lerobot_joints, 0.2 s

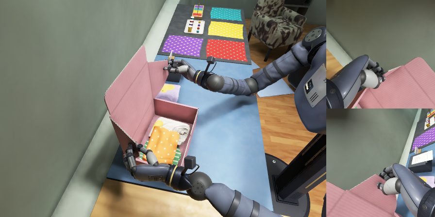R joints 36 -1 -37 95 -52 -73 144, 684 -73 1054, 97 25 -4, 25 -97 0, 0, tips 15 46 122, 21 62 123, 3 55 129, -13 59 124, -28 83 110. L joints 45 60 -45 89 12 -9 145, 708 338 1054, 65 -76 -4, -76 -65 0, 0, tips 16 -39 123, 21 -52 125, 4 -52 124, -13 -50 120, -27 -55 108. Torso joints 653. Base. Camera 551 649 1588, 14 -66 -73, -98 -19 -1
{"right_j1.pos": 35.6, "right_j2.pos": -0.7, "right_j3.pos": -37.3, "right_j4.pos": 95.0, "right_j5.pos": -52.2, "right_j6.pos": -72.8, "right_j7.pos": 143.8, "right_grip.pos": 0, "right_thumb_x.pos": 15.2, "right_thumb_y.pos": 46.1, "right_thumb_z.pos": 122.1, "right_index_x.pos": 20.9, "right_index_y.pos": 62.2, "right_index_z.pos": 122.9, "right_middle_x.pos": 3.3, "right_middle_y.pos": 55.1, "right_middle_z.pos": 128.7, "right_ring_x.pos": -12.8, "right_ring_y.pos": 58.8, "right_ring_z.pos": 123.9, "right_little_x.pos": -27.7, "right_little_y.pos": 83.2, "right_little_z.pos": 109.6, "left_j1.pos": 44.6, "left_j2.pos": 60.1, "left_j3.pos": -45.0, "left_j4.pos": 88.9, "left_j5.pos": 12.3, "left_j6.pos": -8.9, "left_j7.pos": 145.3, "left_grip.pos": 0, "left_thumb_x.pos": 15.8, "left_thumb_y.pos": -38.9, "left_thumb_z.pos": 123.4, "left_index_x.pos": 20.8, "left_index_y.pos": -51.8, "left_index_z.pos": 125.0, "left_middle_x.pos": 4.4, "left_middle_y.pos": -52.1, "left_middle_z.pos": 124.5, "left_ring_x.pos": -12.6, "left_ring_y.pos": -50.2, "left_ring_z.pos": 120.3, "left_little_x.pos": -27.1, "left_little_y.pos": -55.0, "left_little_z.pos": 108.4, "t1.pos": 653.2, "forward.pos": 0.0, "left.pos": 0.0, "turn_left.pos": 0.0}

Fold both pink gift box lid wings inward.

{"right_j1.pos": 37.3, "right_j2.pos": -1.2, "right_j3.pos": -39.4, "right_j4.pos": 93.2, "right_j5.pos": -53.1, "right_j6.pos": -77.2, "right_j7.pos": 145.8, "right_grip.pos": 0, "right_thumb_x.pos": 16.2, "right_thumb_y.pos": 66.1, "right_thumb_z.pos": 111.1, "right_index_x.pos": 20.9, "right_index_y.pos": 60.3, "right_index_z.pos": 121.9, "right_middle_x.pos": 6.4, "right_middle_y.pos": 25.2, "right_middle_z.pos": 107.9, "right_ring_x.pos": -11.5, "right_ring_y.pos": 49.6, "right_ring_z.pos": 119.9, "right_little_x.pos": -27.6, "right_little_y.pos": 83.2, "right_little_z.pos": 109.6, "left_j1.pos": 43.8, "left_j2.pos": 60.0, "left_j3.pos": -44.8, "left_j4.pos": 89.7, "left_j5.pos": 12.2, "left_j6.pos": -8.7, "left_j7.pos": 145.4, "left_grip.pos": 0, "left_thumb_x.pos": 15.8, "left_thumb_y.pos": -71.9, "left_thumb_z.pos": 105.4, "left_index_x.pos": 19.4, "left_index_y.pos": -33.6, "left_index_z.pos": 116.0, "left_middle_x.pos": 4.4, "left_middle_y.pos": -45.5, "left_middle_z.pos": 121.5, "left_ring_x.pos": -12.0, "left_ring_y.pos": -47.4, "left_ring_z.pos": 119.2, "left_little_x.pos": -26.7, "left_little_y.pos": -54.5, "left_little_z.pos": 108.3, "t1.pos": 653.0, "forward.pos": 0.0, "left.pos": 0.0, "turn_left.pos": 0.0}
